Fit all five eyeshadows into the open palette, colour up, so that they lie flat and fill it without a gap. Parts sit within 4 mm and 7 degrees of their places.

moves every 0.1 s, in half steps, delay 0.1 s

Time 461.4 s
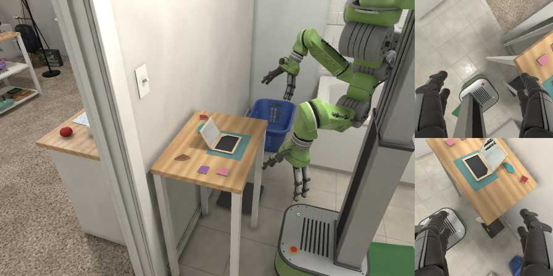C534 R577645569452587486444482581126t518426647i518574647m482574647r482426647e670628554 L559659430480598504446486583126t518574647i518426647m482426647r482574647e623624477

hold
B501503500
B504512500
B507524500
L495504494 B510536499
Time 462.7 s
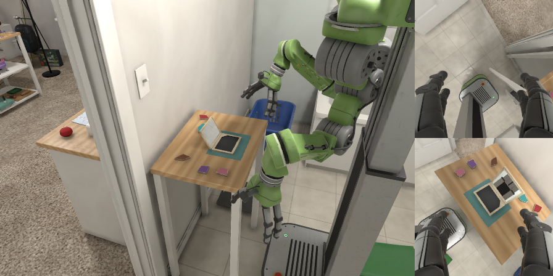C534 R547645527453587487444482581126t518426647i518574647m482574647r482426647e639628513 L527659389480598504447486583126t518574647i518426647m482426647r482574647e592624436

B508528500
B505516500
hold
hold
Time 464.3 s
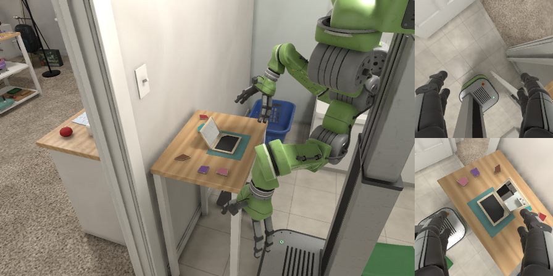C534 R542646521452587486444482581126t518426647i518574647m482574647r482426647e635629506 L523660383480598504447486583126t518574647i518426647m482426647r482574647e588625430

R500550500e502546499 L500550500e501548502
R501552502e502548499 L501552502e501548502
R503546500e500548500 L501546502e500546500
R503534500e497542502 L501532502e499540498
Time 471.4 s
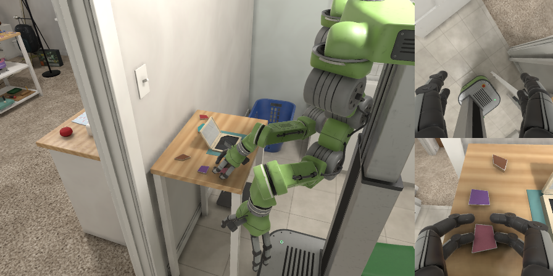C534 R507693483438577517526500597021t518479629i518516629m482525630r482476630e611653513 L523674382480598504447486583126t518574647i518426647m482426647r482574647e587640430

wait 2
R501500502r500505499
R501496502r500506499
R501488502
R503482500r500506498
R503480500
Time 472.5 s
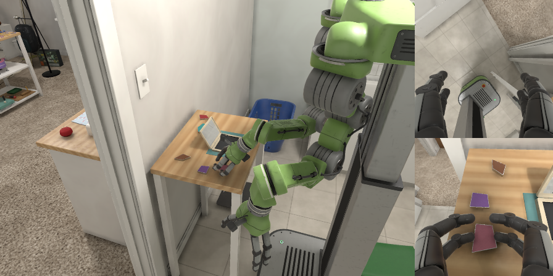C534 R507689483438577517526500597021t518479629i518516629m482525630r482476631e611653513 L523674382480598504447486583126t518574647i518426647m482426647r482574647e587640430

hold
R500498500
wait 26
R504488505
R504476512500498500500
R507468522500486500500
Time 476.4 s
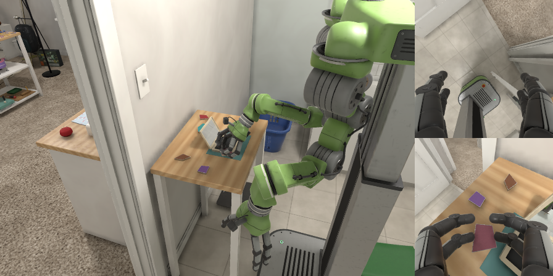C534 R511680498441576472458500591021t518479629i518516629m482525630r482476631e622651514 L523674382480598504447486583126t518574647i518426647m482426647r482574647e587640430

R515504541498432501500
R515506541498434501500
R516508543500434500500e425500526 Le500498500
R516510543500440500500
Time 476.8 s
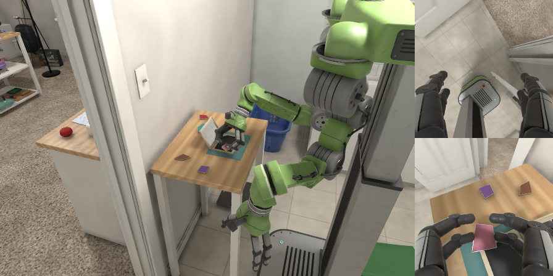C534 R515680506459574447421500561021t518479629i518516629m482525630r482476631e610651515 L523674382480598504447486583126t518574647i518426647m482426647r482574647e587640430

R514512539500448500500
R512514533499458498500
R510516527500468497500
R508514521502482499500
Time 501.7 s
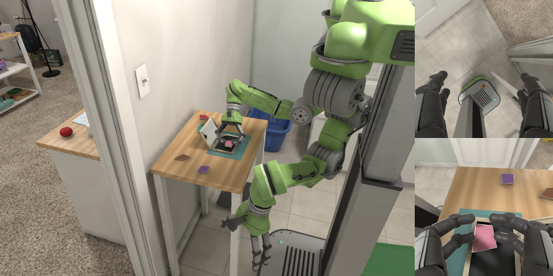C534 R519685516484574434403500524021t518479629i518516629m482525630r482476631e597649522 L523674382480598504447486583126t518574647i518426647m482426647r482574647e587640430

R498506494504502499500
R498510494
R498512494503500498500
R499512496
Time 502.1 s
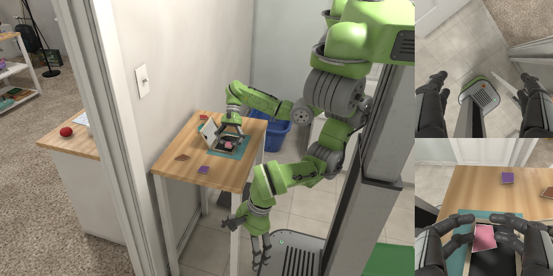C534 R518687515484575436403500525021t518479629i518516629m482525630r482476631e597649522 L523674382480598504447486583126t518574647i518426647m482426647r482574647e587640430

R500510497
R502508499
R503506500
hold
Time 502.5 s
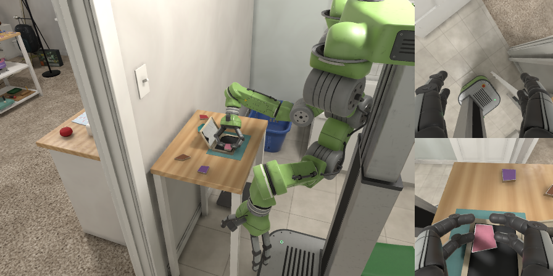C534 R518689514484576437403501525021t518479629i518516629m482525630r482476631e597650522 L523674382480598504447486583126t518574647i518426647m482426647r482574647e587640430

R503500498
R504500495
R504500495
hold
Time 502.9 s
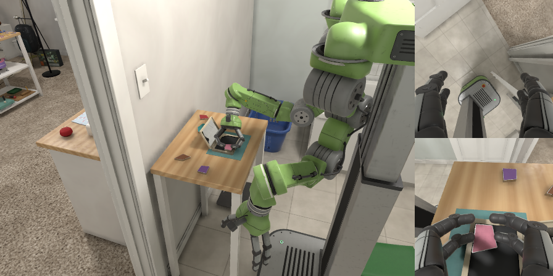C534 R518690514484576437403501525021t518479629i518516629m482525630r482476630e598650521 L523674382480598504447486583126t518574647i518426647m482426647r482574647e587640430

hold
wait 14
Rt500498501i500504501m500497499r500502500
Rt500496501i500508502m500500499r500499500
Rt500495501i500510502m500501500r500497501
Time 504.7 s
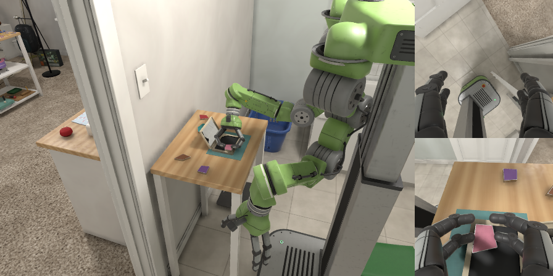C534 R518690514484576437403501525022t518479630i518517629m482525631r482476630e598650521 L523674382480598504447486583126t518574647i518426647m482426647r482574647e587640430

Ri500507501m500501500
Rr500497501
Rr500497501
hold
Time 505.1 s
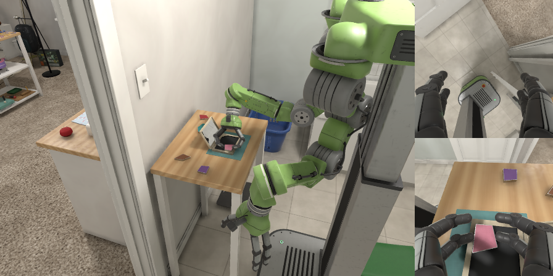C534 R518690514484576437403501525037t518474631i518526631m482527631r482475630e598650521 L523674382480598504447486583126t518574647i518426647m482426647r482574647e587640430

Rr500497501
hold
Rr500497501
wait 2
R502488499t500495500i500505500m500504500r500493501
R501476502r500492501
R496456505r500496500
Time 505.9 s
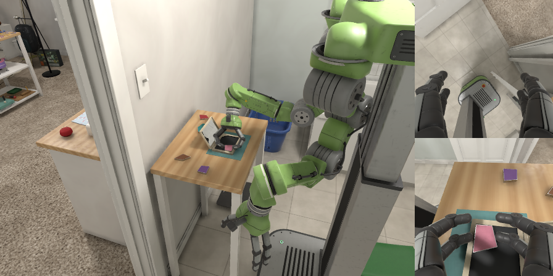C534 R518688514484576437403501525042t518471631i518529631m482529631r482470631e598649521 L523674382480598504447486583126t518574647i518426647m482426647r482574647e587640430

R490440510501500502500m500502500r500500499
R479424518506502498500r500502500
R470416527511502494500
R457418539521504487500r500501500
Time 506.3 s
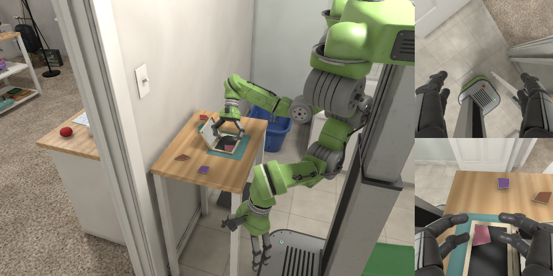C534 R515675517484578439403501526047t518469631i518531631m482531631r482468631e592643524 L523674382480598504447486583126t518574647i518426647m482426647r482574647e587640430

R447428549530506483500e424420521 Le500502500
R440446554540508480500
R441462558545510480500
R443480562546510478500
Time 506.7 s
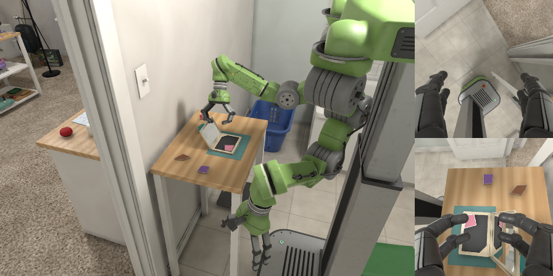C534 R504663528493591460405506531047t518469631i518531631m482531631r482469631e575627528 L523674383480598504447486583126t518574647i518426647m482426647r482574647e587640430

R445490563549512479500
R447504564550512480500
R451514566550512483500
R455528570548512484500
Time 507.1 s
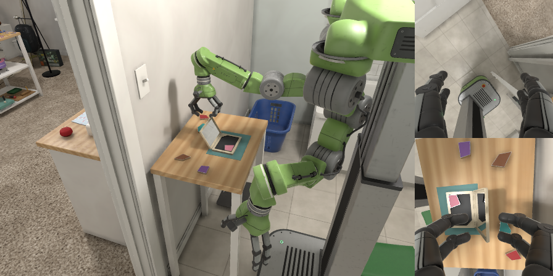C534 R492662542506599492409509541047t518469631i518531631m482531631r482469631e558620528 L523674382480598504447486583126t518574647i518426647m482426647r482574647e587640430

R461540571547510486500
R469554573545508487500
R479566573540506490500
R494568566531504495500
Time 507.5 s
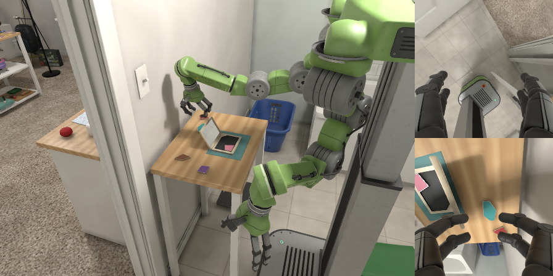C534 R484671558519596522414506550047t518469631i518531631m482531631r482469631e547621528 L523674382480598504447486583126t518574647i518426647m482426647r482574647e588640430

R509566556522500499500
R518556541514498502500
R521544529507496502500
R517530517
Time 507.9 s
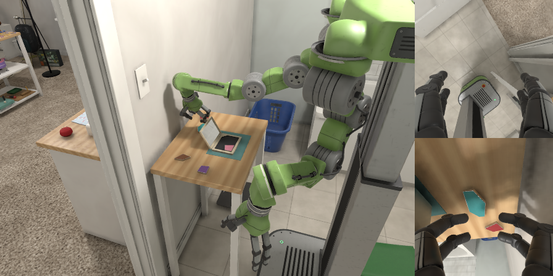C534 R486683569521592534414501552047t518469631i518531631m482531631r482469631e548625530 L523674382480598504447486583126t518574647i518426647m482426647r482574647e588640430

R512518509
R508508504
hold
hold
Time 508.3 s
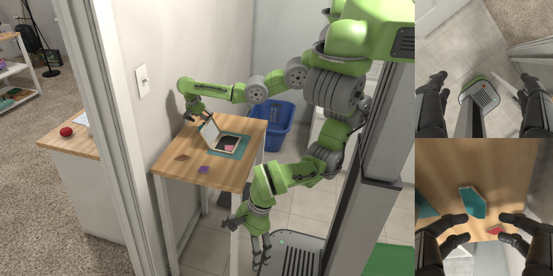C534 R487686571520592535414500551047t518469631i518531631m482531631r482469631e550627530 L523674382480598504447486583126t518574647i518426647m482426647r482574647e587640430

hold
hold
R508504497
R512510496
R515516494
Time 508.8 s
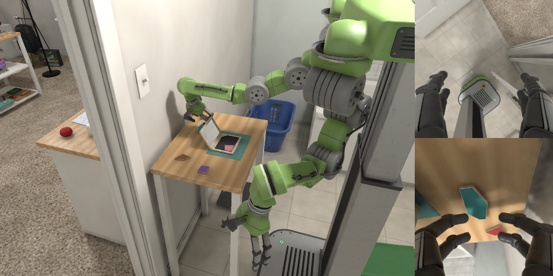C534 R488688570520592535414500551047t518469631i518531631m482531631r482469631e551628530 L523674382480598504447486583126t518574647i518426647m482426647r482574647e587640430

R518518494
R515518494502500499500
R509514496
R504510499
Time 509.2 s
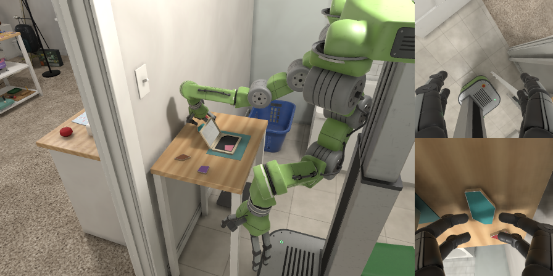C534 R491691569521591535414500551047t518469631i518531631m482531631r482469631e553631529 L523674382480598504447486583126t518574647i518426647m482426647r482574647e587640430

R503506500
hold
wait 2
Rt500504500i500495500m500495500r500505500
hold
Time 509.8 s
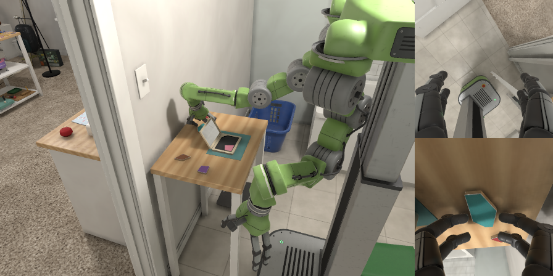C534 R491692569521591535414500551047t518469631i518531631m482531631r482469631e553631529 L523674382480598504447486583126t518574647i518426647m482426647r482574647e587640430

Rt500505500i500495500m500495500r500505500
Rt500501500i500499500m500499500r500501500
Rt500502499i500496499m500496499r500504499
Rt500501500i500498500m500498500r500502500
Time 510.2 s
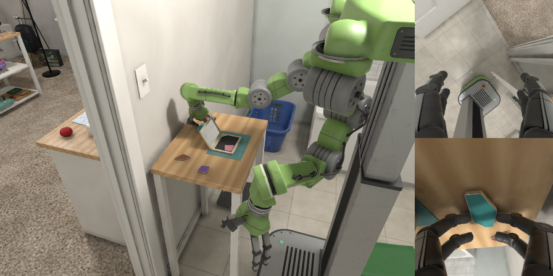C534 R491692569521591535414500551037t518473630i518526631m482526630r482474630e553631529 L523674382480598504447486583126t518574647i518426647m482426647r482574647e587640430

Rt500499500r500501500
Rt500502499i500495498m500497499r500503499
Rt500503499i500494498m500496498r500504498
Rt500504499i500494498m500495498r500505498
Rt500505499i500493498m500496499r500504499
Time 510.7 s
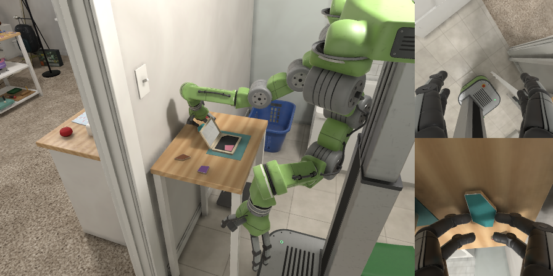C534 R491692569521591535414500551036t518473631i518525631m482521629r482479629e553631529 L523674382480598504447486583126t518574647i518426647m482426647r482574647e587640430

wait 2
Rt500504499i500494498m500500501r500500501
Rt500503499i500495498m500502501r500498501
Rt500504498i500493497m500501500r500500501
R503496500m500499500r500501500
R500488500500498503500
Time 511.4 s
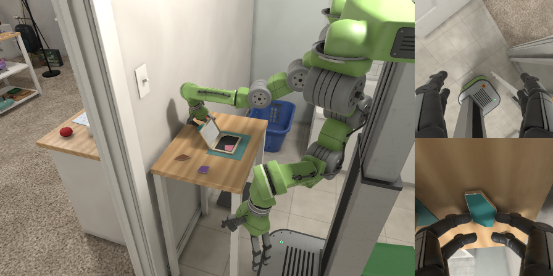C534 R491692569521591535414500551036t518474631i518525631m482520629r482481629e553631529 L523674382480598504447486583126t518574647i518426647m482426647r482574647e587640430

R495480504
R492480503500500500500
R491482504
R494488502
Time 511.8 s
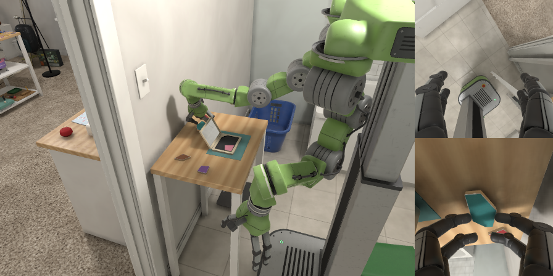C534 R489689570520591535414500550036t518474631i518525631m482518629r482482629e552629529 L523674382480598504447486583126t518574647i518426647m482426647r482574647e587640430

hold
hold
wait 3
R497488500
R490476500
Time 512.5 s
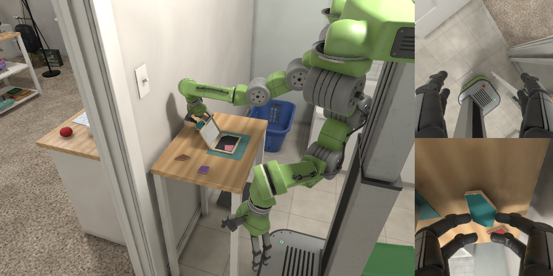C534 R489688570520591535414500550036t518474631i518525631m482518629r482482629e551628529 L523674382480598504447486583126t518574647i518426647m482426647r482574647e587640430

R486458495
R490442490500498500500
R502426479500490500500
R516418468500482500500
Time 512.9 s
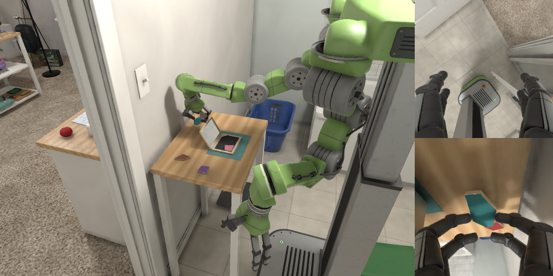C534 R486678569520591536413500549036t518473631i518525631m482518629r482482629e550626528 L523674383480598504447486583126t518574647i518426647m482426647r482574647e587640430

R531424457500468500500
R537434453500454500500
R537452453500446497500
R532466456500442497500
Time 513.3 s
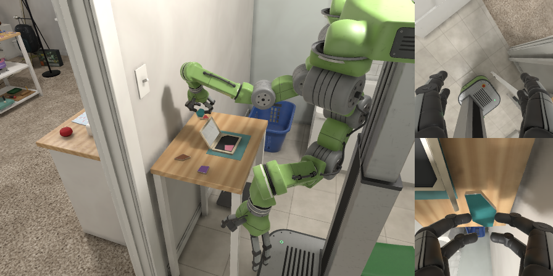C534 R491665561510592539404498529036t518473631i518525631m482518629r482482629e557631524 L523674382480598504447486583126t518574647i518426647m482426647r482574647e587640430

R529480459500440497500
R525490459500440497500
R524498462500442497500
R524504462499442498500
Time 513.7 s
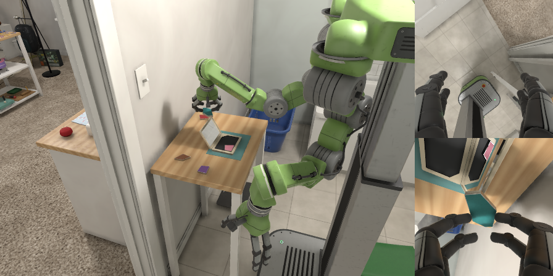C534 R496659551491591540402499481036t518473631i518525631m482518629r482482629e570640518 L523674382480598504447486583126t518574647i518426647m482426647r482574647e587640430

R526512464499440498500
R527518465499440498500
R531528467500442500500
R533538471500442500500
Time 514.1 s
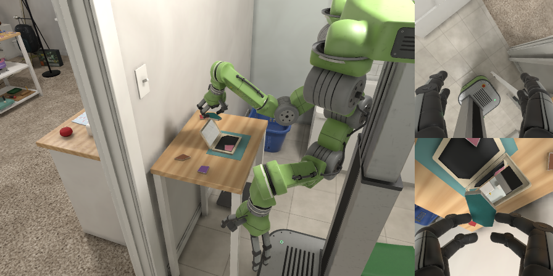C534 R501662543476591533419500441036t518473631i518525631m482518629r482482629e582648517 L523674382480598504447486583126t518574647i518426647m482426647r482574647e587640430

R539552476499444498500
R546562481499448498500
R547568493500458500500
R544568502500472500500
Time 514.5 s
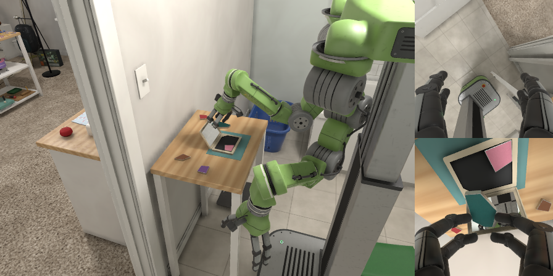C534 R509674538466591521448500415036t518473631i518525631m482518629r482482629e599655516 L523674382480598504447486583126t518574647i518426647m482426647r482574647e587640430

R535556507500484500500
R526544508500492500500
R518530507
R512516506
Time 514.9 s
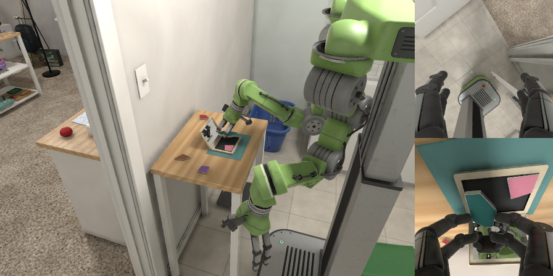C534 R515685539464592517457500410035t518473631i518525631m482518629r482482629e609657515 L523674382480598504447486583126t518574647i518426647m482426647r482574647e587640430

R507508502
Re509492498
hold
hold
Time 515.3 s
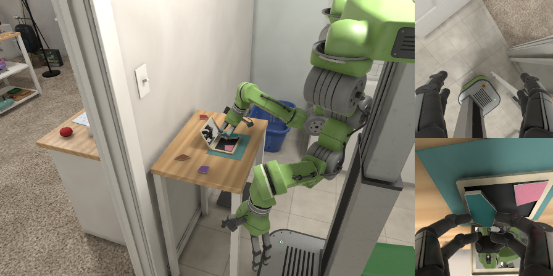C534 R516687540463591517457500410035t518473631i518525631m482518629r482482629e610657515 L523674382480598504447486583126t518574647i518426647m482426647r482574647e587640430

hold
R503500498501498502500
R503504498
R503506498500500503500
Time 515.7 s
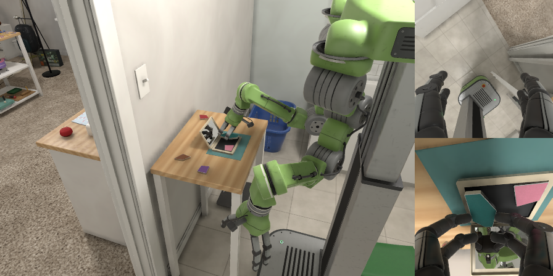C534 R516687540463591517458500409035t518473631i518525631m482518629r482482629e611657515 L523674382480598504447486583126t518574647i518426647m482426647r482574647e587640430

R502508499
hold
R500504500501500502500
R500502500502500506500
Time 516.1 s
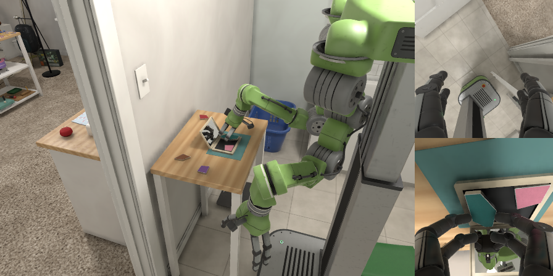C534 R516689540462591517458499409035t518473631i518525631m482518629r482482629e612657514 L523674382480598504447486583126t518574647i518426647m482426647r482574647e587640430

R502502499504500509500
R506500498503500508500
hold
R504500499501500502500
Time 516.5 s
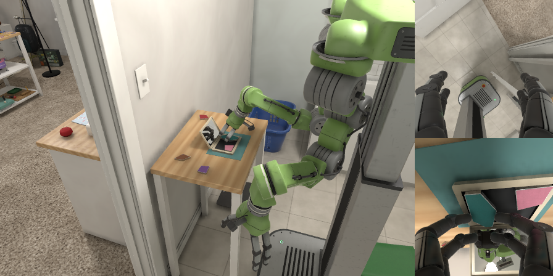C534 R517689539458589519458499409035t518473631i518525631m482518629r482482629e615657514 L523674382480598504447486583126t518574647i518426647m482426647r482574647e587640430

R503502500500500500500
R501504502498500494500
R501504502496500491500
R501502504497500492500
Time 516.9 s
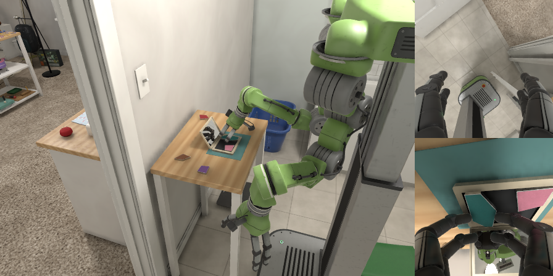C534 R517690540460590518458500409035t518473631i518525631m482518629r482482629e615657514 L523674382480598504447486583126t518574647i518426647m482426647r482574647e587640430

R503500508
R502500506
R502500503
hold
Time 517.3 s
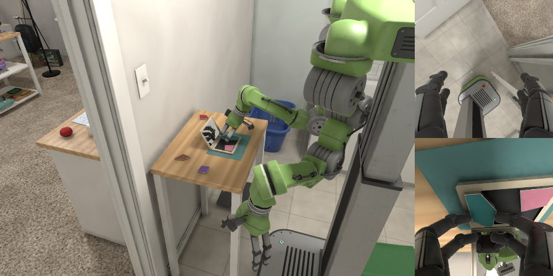C534 R517690541462591517458500409035t518474631i518525631m482518629r482482629e612657514 L523674382480598504447486583126t518574647i518426647m482426647r482574647e587640430

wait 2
Rt500502499i500497499
Rt500501500i500499500
Rt500499500i500501500m500501500r500499500
Rt500498500i500502500m500502500r500498500
Rt500497500i500503500m500503500r500497500
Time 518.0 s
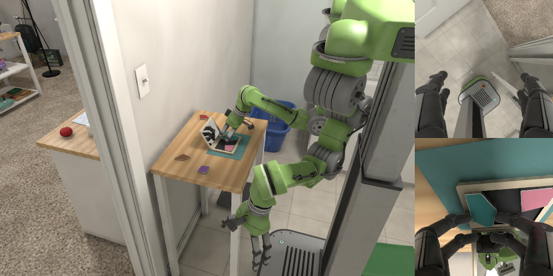C534 R517690541462591517458500409036t518473631i518526631m482519629r482481629e612657514 L523674382480598504447486583126t518574647i518426647m482426647r482574647e587640430

Rt500495500i500506500m500509501r500491501
Rt500498500i500503500m500509501
Rr500493501
Rt500501500
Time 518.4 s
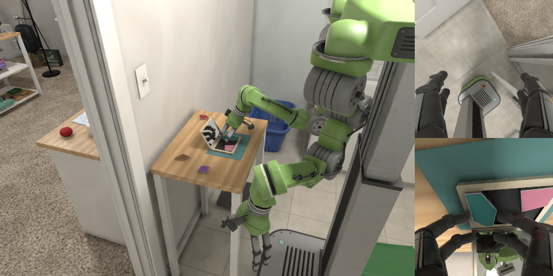C534 R517690541462591517458500409045t518469631i518530631m482527630r482473630e612657514 L523674382480598504447486583126t518574647i518426647m482426647r482574647e587640430

Rt500501500
hold
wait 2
R499490496t500501500i500499500
R496480488
